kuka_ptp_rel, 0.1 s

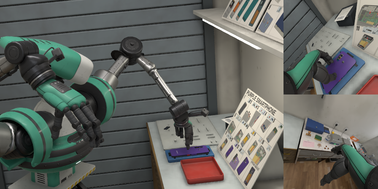R joints 20 118 21 94 -65 83 -167, 415 -412 1301, 0 0 -100, 100 0 0, 96, tips 15 -12 123, 21 106 124, 4 106 125, -13 107 122, -28 104 102. L joints 0 123 -25 125 75 -74 145, 309 505 903, 1 0 -100, 27 -96 0, 35, tips 15 -22 124, 24 -72 125, 7 -73 126, -10 -40 67, -22 -39 60. Torso joints 255. Base. Camera 997 -1182 1650, -45 85 -27, 89 44 -9

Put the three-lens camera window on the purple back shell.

R: PTP_REL {A1 -0.14, A2 0.12, A3 0.07, A4 -0.01, A5 0.06, A6 -0.07, A7 0.05}
L: PTP_REL {A1 1.00, A2 0.60, A3 -0.19, A4 0.05, A5 0.85, A6 -0.17, A7 -0.82}
